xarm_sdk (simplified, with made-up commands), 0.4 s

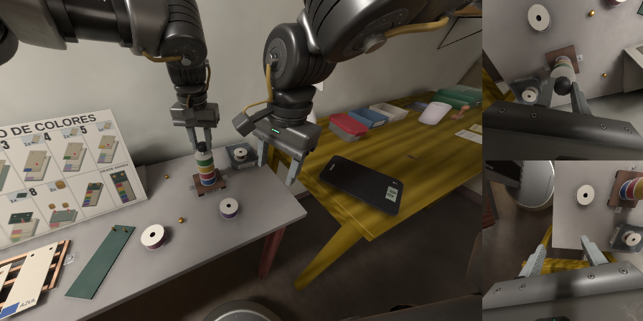R 371 -122 200, 0 0 -100, 83 56 0, 67. L 531 47 168, 0 0 -100, 23 97 0, 30. Base. Camera 133 -12 446, 74 -11 -66, -14 -99 0
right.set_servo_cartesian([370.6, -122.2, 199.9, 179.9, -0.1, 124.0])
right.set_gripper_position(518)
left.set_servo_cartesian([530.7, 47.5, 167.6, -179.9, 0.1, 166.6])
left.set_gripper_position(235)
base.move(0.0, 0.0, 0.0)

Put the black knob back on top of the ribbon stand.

right.set_servo_cartesian([370.9, -122.0, 199.7, 179.8, -0.1, 124.0])
left.set_servo_cartesian([531.2, 49.0, 162.5, -179.9, 0.1, 166.5])
left.set_gripper_position(174)
base.move(-0.2, 0.0, 0.0)
